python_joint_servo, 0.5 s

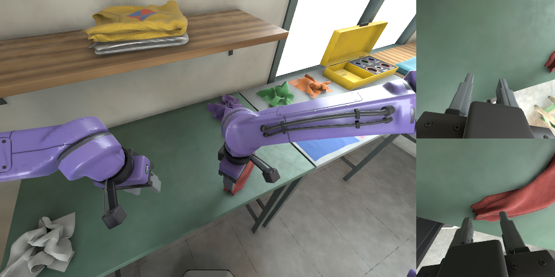R joints 138 26 54 121 -40 -74 39, 393 -73 59, 7 -3 -100, 83 -55 7, 46. L joints 146 62 57 144 86 85 -127, 337 149 112, 20 -14 -97, 4 -99 15, 41. Torso joints 604. Base. Head 0 48. Camera 129 0 519, 67 0 -74, 0 -100 0
right.servo_j([2.401, 0.447, 0.934, 2.113, -0.698, -1.288, 0.681])
right.gripper.move(0.046)
left.servo_j([2.555, 1.074, 1.000, 2.510, 1.504, 1.477, -2.213])
left.gripper.move(0.041)
torso.move(0.604)
base.move(0.000, 0.000, 0.000)
head.move(0.000, 0.837)

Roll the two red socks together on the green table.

right.servo_j([2.358, 0.414, 0.924, 2.135, -0.767, -1.239, 0.717])
left.servo_j([2.555, 1.075, 1.000, 2.510, 1.504, 1.477, -2.213])
